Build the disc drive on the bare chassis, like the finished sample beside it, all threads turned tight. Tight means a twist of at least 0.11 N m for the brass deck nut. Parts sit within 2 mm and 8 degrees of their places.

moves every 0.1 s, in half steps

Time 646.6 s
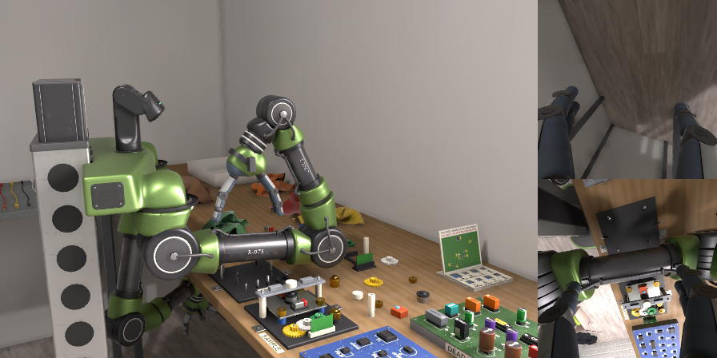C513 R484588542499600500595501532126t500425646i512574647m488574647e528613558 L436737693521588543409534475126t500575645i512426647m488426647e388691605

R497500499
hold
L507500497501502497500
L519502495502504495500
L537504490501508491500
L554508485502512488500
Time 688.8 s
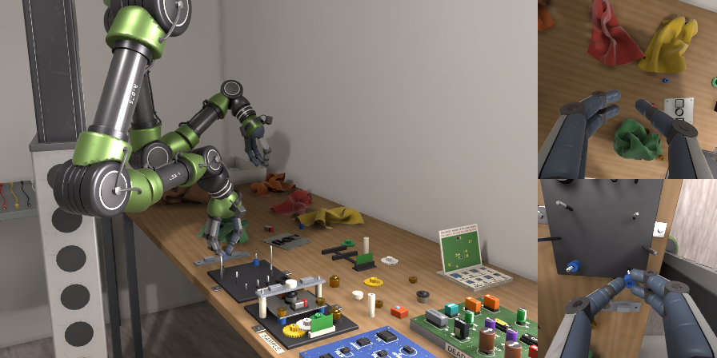C513 R468620565494600495422492437005t500489646i512511647m488512646e419558479 L491584675524596514558497419020t500520646i512482647m488482647e410571632

hold
hold
R499502496499500498500
R498504494499500496500
R498506494
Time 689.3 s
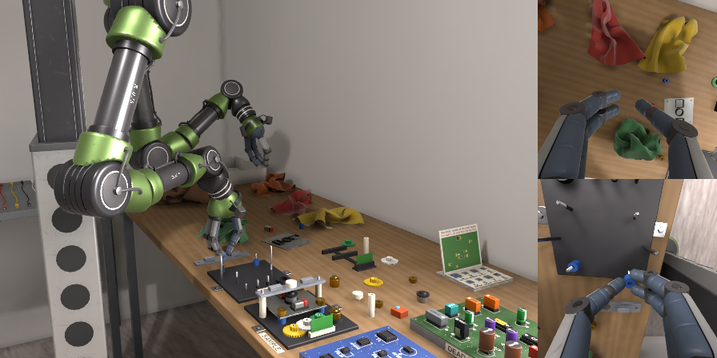C513 R468620564495600495422493438005t500489646i512511647m488512646e419558479 L491584675524596514558497419020t500520646i512482647m488482647e410571632

R499506496
R499508498499500498500
R497508499
R498510501
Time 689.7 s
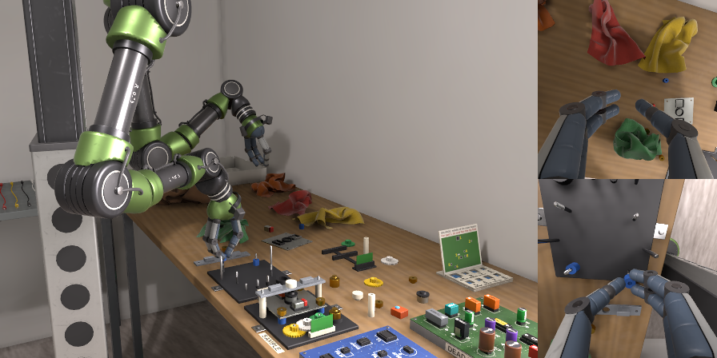C513 R468621564496600494422493438005t500489646i512511647m488512646e420557478 L491584675524596514558497419020t500520646i512482647m488482647e410571632

R498510501
hold
hold
hold
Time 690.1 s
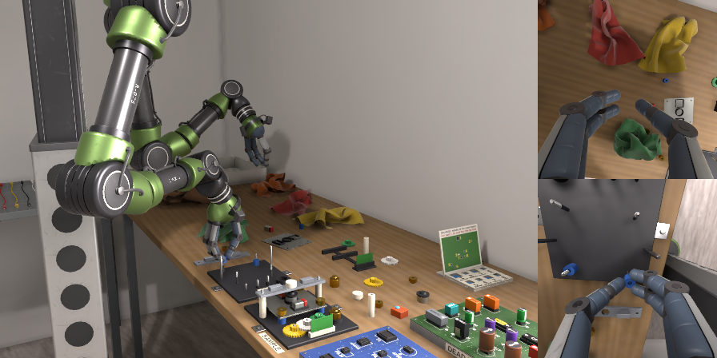C513 R468623564496600494422493438005t500489646i512511647m488512646e420558478 L491584675524596514558497419020t500520646i512482647m488482647e410571632

hold
R499510498
R499522498
R499528498
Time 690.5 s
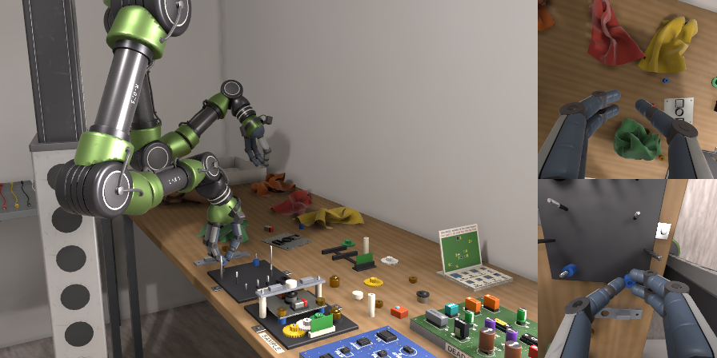C513 R468624564496600494422493437005t500489646i512511647m488511646e420558479 L491584675524596514558497419020t500520646i512482647m488482647e410571632

R499526498
R499522498
R500518500t500503499m500498500
R498514501t500501500i500499500m500499500
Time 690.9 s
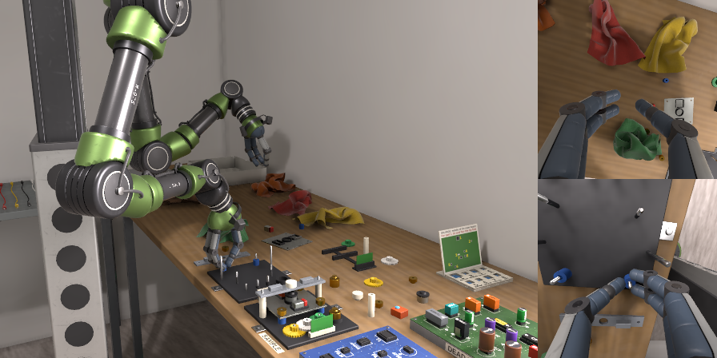C513 R468628564496600494422493437005t500489646i512511647m488512646e420558479 L491584675524596514558497419020t500520646i512482647m488482647e410571632

Rt500499500i500501500m500501500
Rt500498500i500502500m500502500
Rt500496500i500504500m500503500
Rt500495500i500505500m500505500
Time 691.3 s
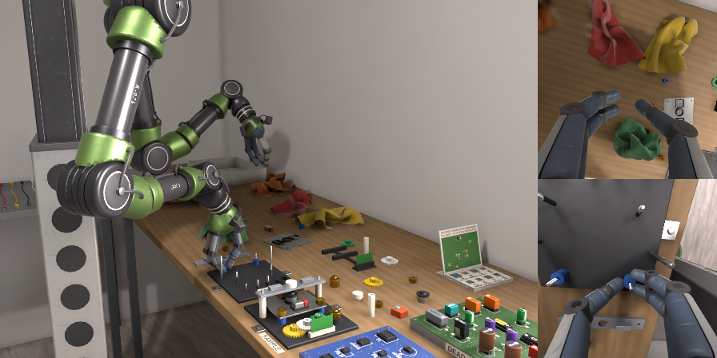C513 R468629564496600494422493438010t500487646i512514647m488514647e420558479 L491584675524596514558497419020t500520646i512482647m488482647e410571632

Rt500494500i500505500
Ri500503500
hold
hold
hold
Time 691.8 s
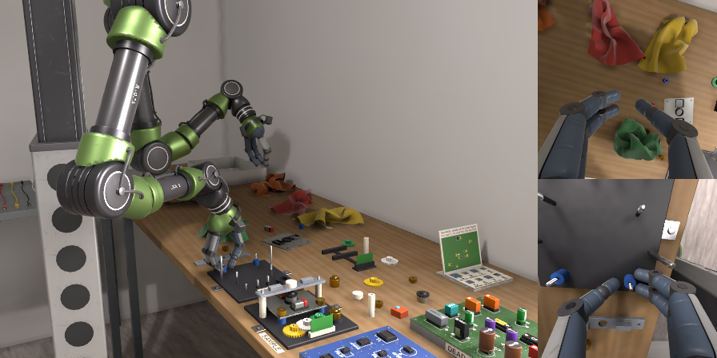C513 R468629564496600494422493437020t500481646i512518647m488518647e420558479 L491584675524596514558497419020t500520646i512482647m488482647e410571632

hold
R499472498t500493500i500507500m500507500
R503446497
R519426493500508500500m500506500
R540422486500516500500
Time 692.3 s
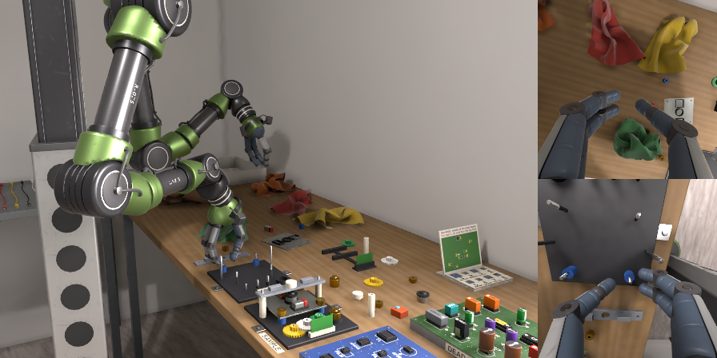C513 R469622563496600495422493438032t500474646i512524647m488524647e419557479 L491584675524596514558497419020t500520646i512482647m488482647e410571632

R561436480500524500500
R576454474500528500500
R588472472500532500500
R599482467500536500500
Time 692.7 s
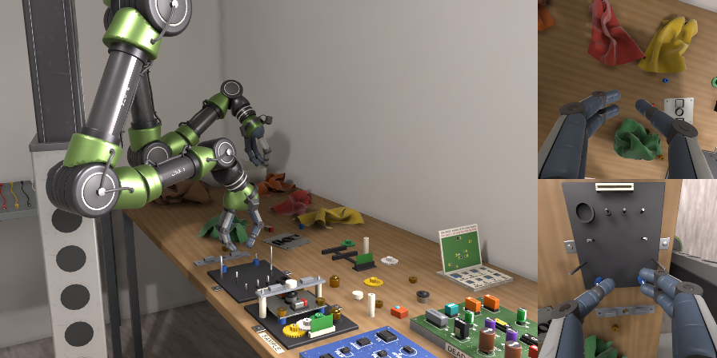C513 R480614560495600496413493451034t500474646i512525647m488525647e411560489 L491584675524596514558497419020t500520646i512482647m488482647e410571632

R612488462500542500500
R625492457500548500500
R636496453500552500500
R644498452500556500500
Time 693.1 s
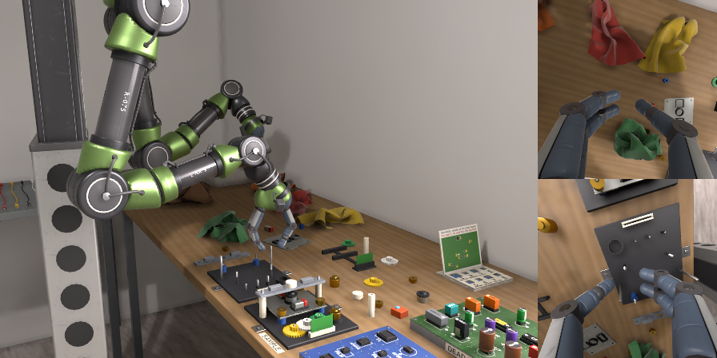C513 R500612554493600498404493474034t500474646i512525647m488525647e414566507 L491584675524596514558497419020t500520646i512482647m488482647e410571632

R650502449499556498500
R650506449499556498500
R638516452499552498500
R619526459499546498500
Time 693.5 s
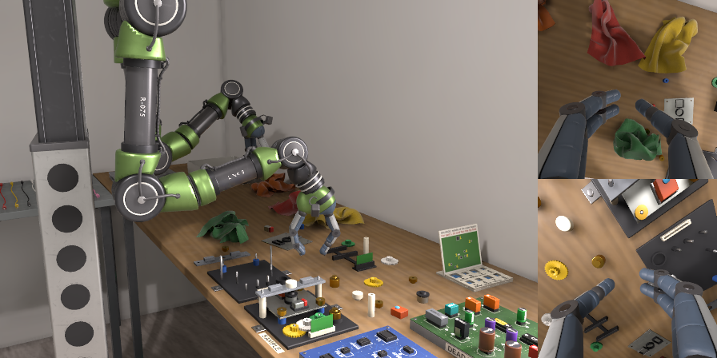C513 R524614547492600501400492506034t500474646i512525647m488525647e431571520 L491584675524596514558497419020t500520646i512482647m488482647e410571632

R578532474499532498500
R540532486
R513524495 L497498499
hold
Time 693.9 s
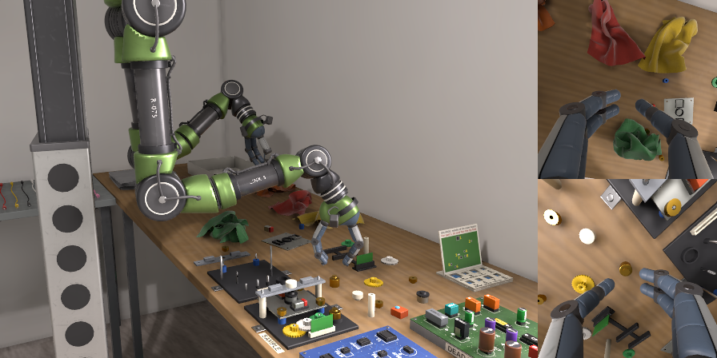C513 R535619543493600501402493519034t500474646i512525647m488525647e439571523 L491584675524596514558497419020t500520646i512482647m488482647e410571632

hold
R498502501
hold
hold
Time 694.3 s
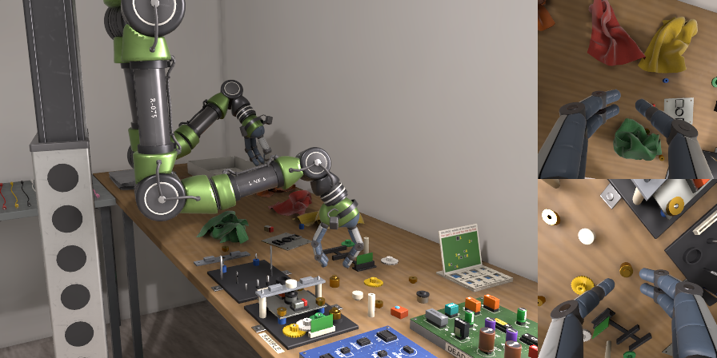C513 R535620543493600501402493520034t500474646i512525647m488525647e439571523 L491584675524596514558497419020t500520646i512482647m488482647e410571632

hold
R497514499
R497532499
R497544499
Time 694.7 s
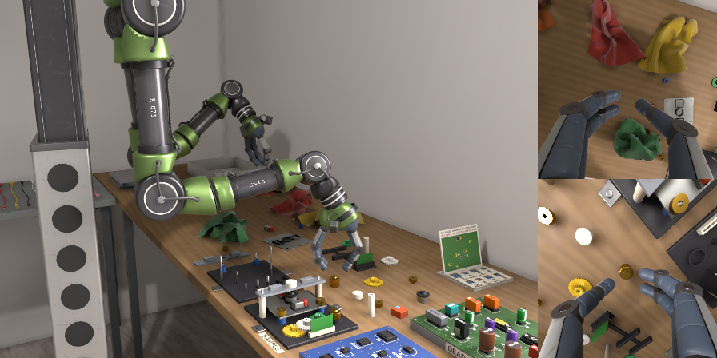C513 R535623543493600501402493520034t500474646i512525647m488525647e438571522 L491584675524596514558497419020t500520646i512482647m488482647e410571632

R499544498
R499536498
R499528498t500505500i500495500m500496500
Rt500506500m500495500
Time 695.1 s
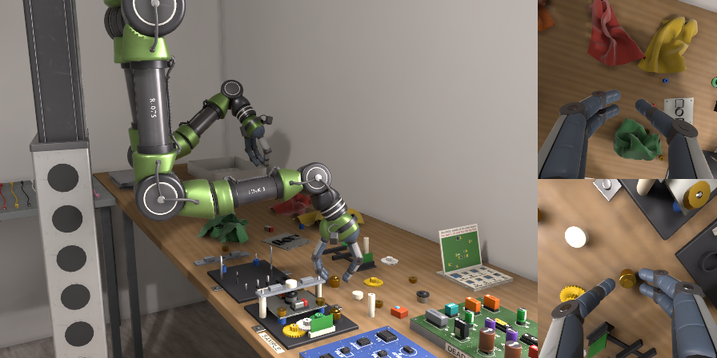C513 R535629543493600501402493519030t500476646i512523647m488523647e438571522 L491584675524596514558497419020t500520646i512482647m488482647e410571632

Rt500506500i500494500m500495500
R497502499t500506500i500494500m500495500
Rt500506500i500494500m500495500
Rt500506500i500494500m500495500
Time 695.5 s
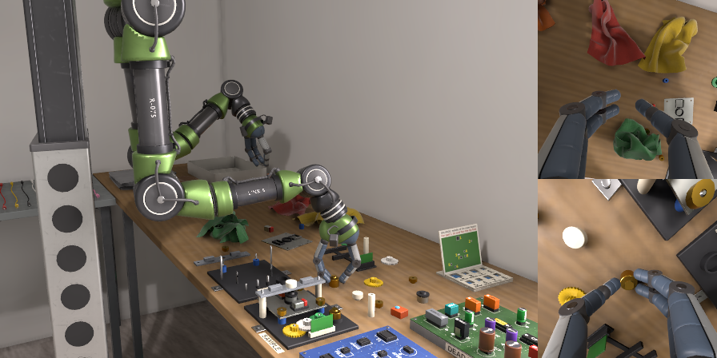C513 R535629543493600501402493519017t500483646i512517647m488517647e438571522 L491584675524596514558497419020t500520646i512482647m488482647e410571632

Rt500501500i500499500m500495500
Rt500505498i500496498m500497499
Rt500513495i500490496m500492497
Rt500520491i500484494m500487494
Rt500516493i500487495m500489495
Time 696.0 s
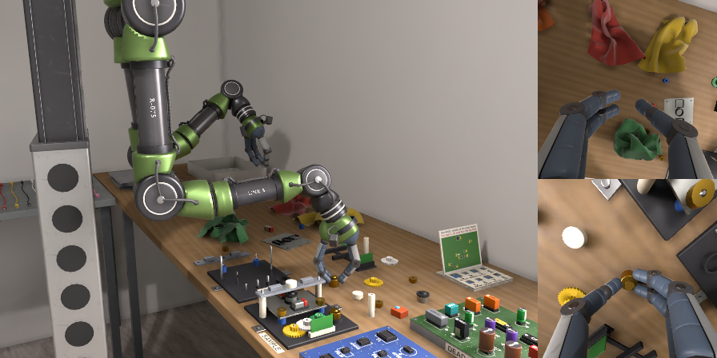C513 R535629543493600501402493519014t500485645i512516647m488516647e438571522 L491584675524596514558497419020t500520646i512482647m488482647e410571632

hold
Rt500514494m500489496
hold
hold
R496478500
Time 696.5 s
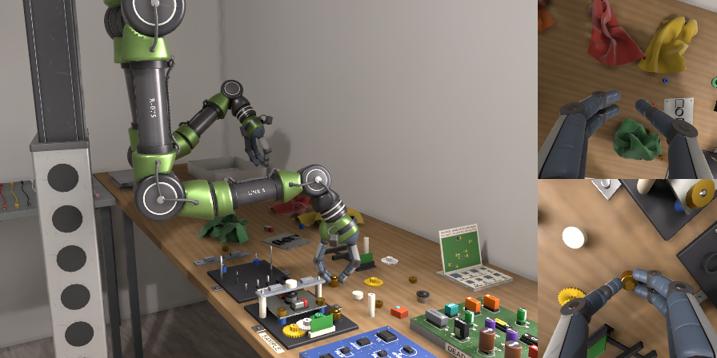C513 R535629543493600501402493519013t500485645i512516647m488516646e438571522 L491584675524596514558497419020t500520646i512482647m488482647e410571632

R489454500502500499500
R462434502506502500500
R433428505510506498500
R398446508512508497500
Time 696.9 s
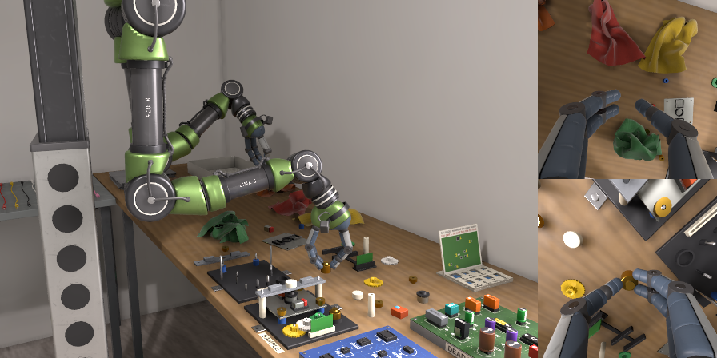C513 R528619544494600505402493521013t500485645i512516647m488516646e433571521 L491584675524596514558497419020t500520646i512482647m488482647e410571632

R375470511516510496500t500516493i500485494m500487495
R369500511516510498500t500518492i500484494m500485495
R381522508516510498500t500520491i500482493m500484494
R416534505
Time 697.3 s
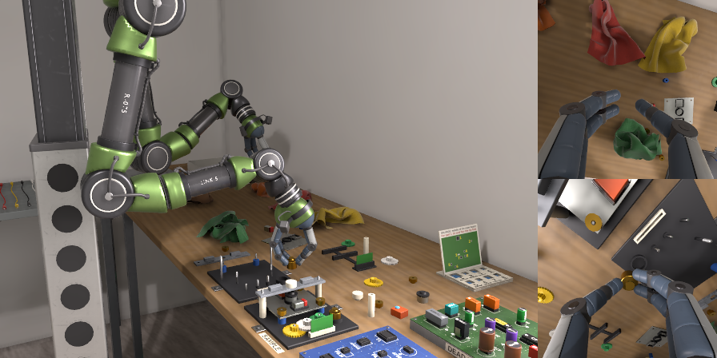C513 R508619546497599513404493526013t500485645i512516647m488516646e414567513 L491584675524596514558497419020t500520646i512482647m488482647e410571632

R454536503
R481526501
R496516500
hold
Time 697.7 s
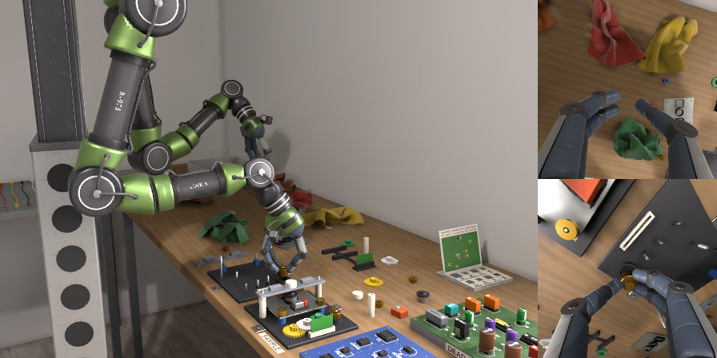C513 R504624546497599515404493527013t500485645i512516647m488516646e409565511 L491584675524596514558497419020t500520646i512482647m488482647e410571632

hold
hold
R497502499
R498506501502500499500
R498508501
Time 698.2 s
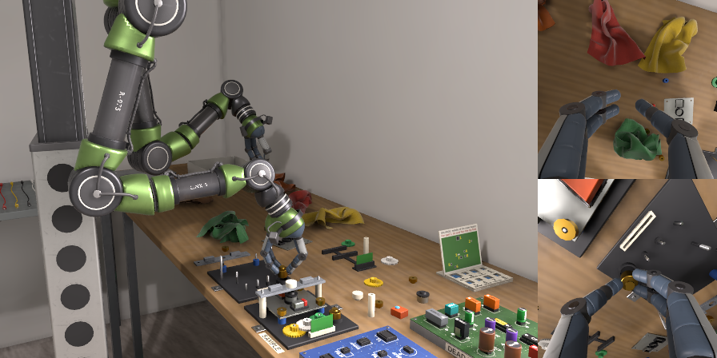C513 R504624546497599515404493527013t500485645i512516647m488516646e409565511 L491584675524596514558497419020t500520646i512482647m488482647e410571632

R498508501
hold
R499504498
R499502496
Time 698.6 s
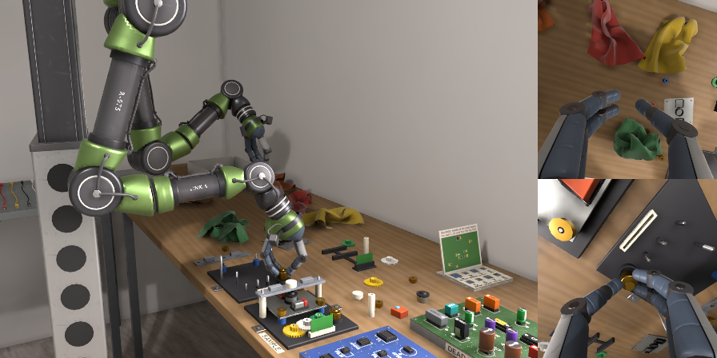C513 R504626546497599516404493527013t500485645i512516647m488516646e409565511 L491584675524596514558497419020t500520646i512482647m488482647e410571632

R498502494
R497500497498500501500
R497502499496500500500
R499502503488500503500
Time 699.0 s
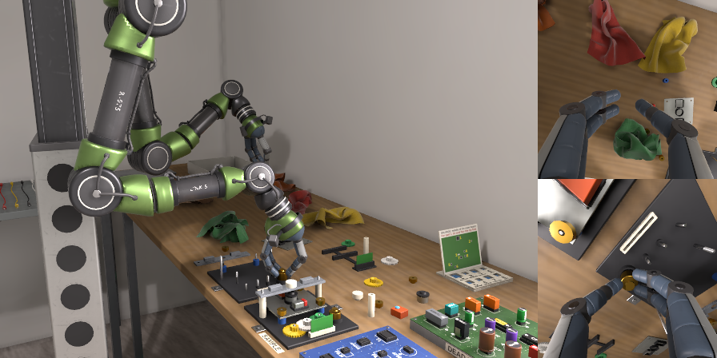C513 R504626546497599514404493527013t500485645i512516647m488516646e409565511 L491584675524596514558497419020t500520646i512482647m488482647e410571632

R500504504483500505500
R500506506481500505500
R500506506483500505500
R500508504489500504500
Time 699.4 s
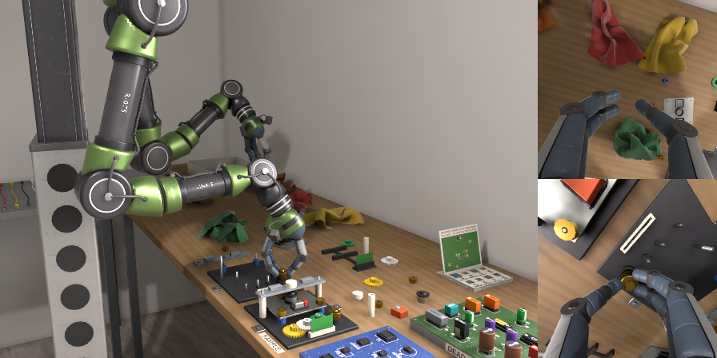C513 R504626546494600504404493527013t500485645i512516647m488515646e413566509 L491584675524596514558497419020t500520646i512482647m488482647e410571632

hold
hold
hold
R498502501
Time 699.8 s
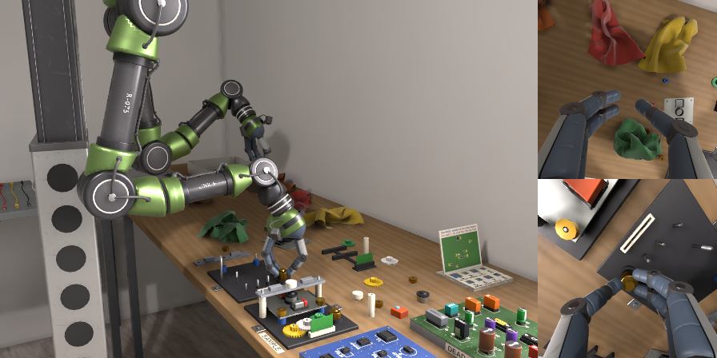C513 R504626546493600503404493527013t500486645i512516647m488515646e415567510 L491584675524596514558497419020t500520646i512482647m488482647e410571632

R498498501
R498494501
R498490501
hold
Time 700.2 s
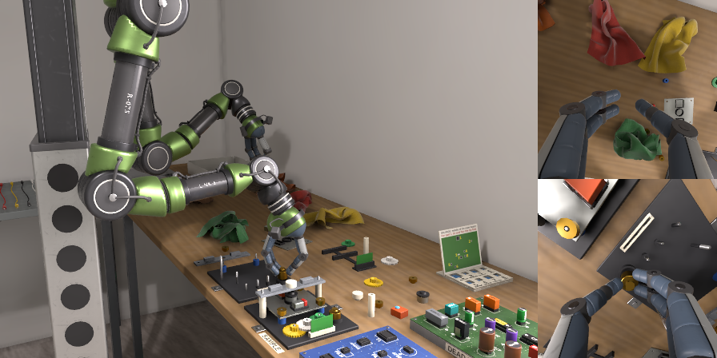C513 R504625546493600503404493527013t500486645i512516647m488515646e415567510 L491584675524596514558497419020t500520646i512482647m488482647e410571632

R497490499
hold
hold
hold
hold
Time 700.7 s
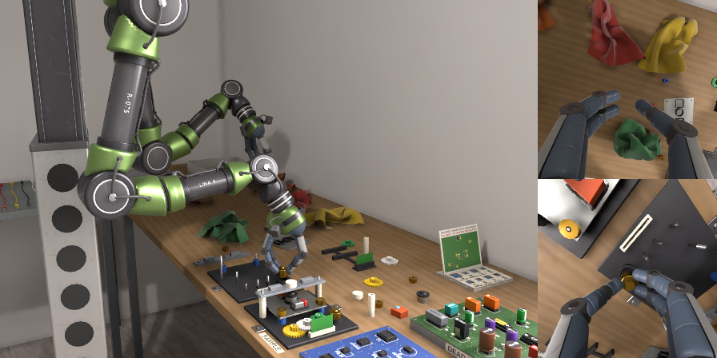C513 R504624546493600503404493527013t500486645i512516647m488515646e415567509 L491584675524596514558497419020t500520646i512482647m488482647e410571632

R499498498509500496500
R499498496519500495500
R498500494
R499502496511500496500
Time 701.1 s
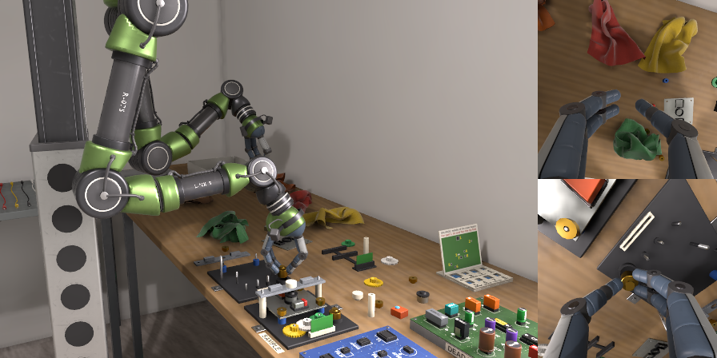C513 R504624546495599510404492527013t500486645i512516647m488515646e412566510 L491584675524596514558497419020t500520646i512482647m488482647e410571632

R499504498
R500506500
R499506498
hold
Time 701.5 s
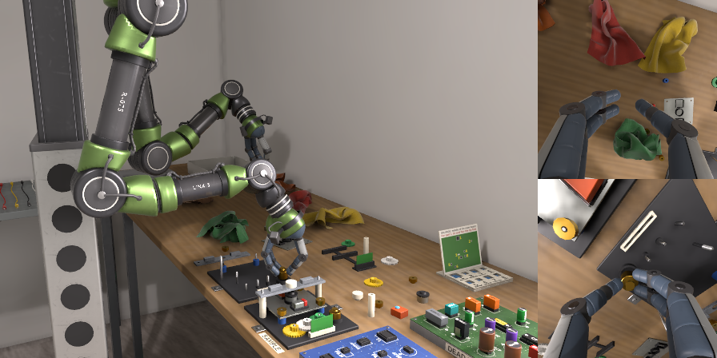C513 R505625546496599512404493527013t500486645i512516647m488515646e411566510 L491584675524596514558497419020t500520646i512482647m488482647e410571632

R497502497
R496502495
R496502495498500501500
R499502496496500501500
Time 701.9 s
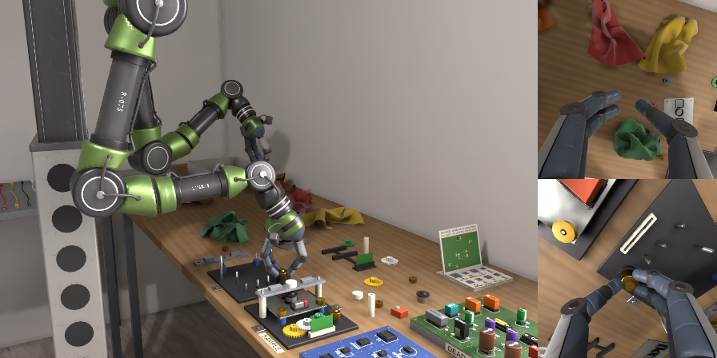C513 R504626545496599511404493527013t500486645i512516647m488515646e410565510 L491584675524596514558497419020t500520646i512482647m488482647e410571632

R500502500491502504500t500518492i500482492m500484493
R501504504483502505500
R500504506481500505500
R500506506481500505500
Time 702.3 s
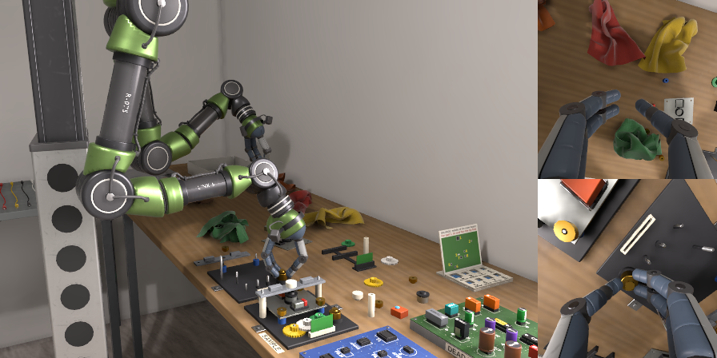C513 R504627546493600502404493528013t500485645i512515646m488515646e414567510 L491584675524596514558497419020t500520646i512482647m488482647e410571632

hold
hold
hold
hold
R500502500
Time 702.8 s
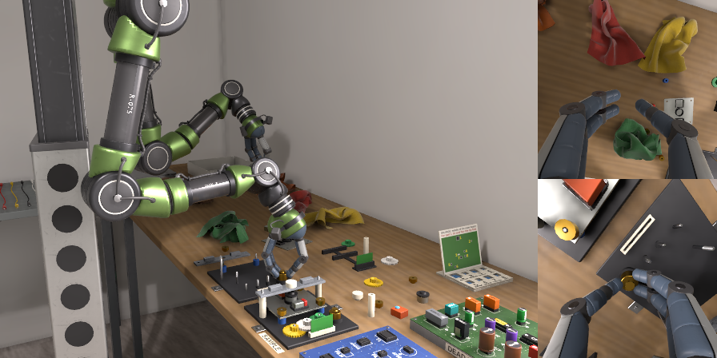C513 R504627546492600498404493528013t500485645i512516646m488515646e417567510 L491584675524596514558497419020t500520646i512482647m488482647e410571632

R500504500t500514494i500486495m500488495
R500504500t500505498i500495498m500496498
Rt500499500i500501500m500501500
Rt500498500i500502500m500502500
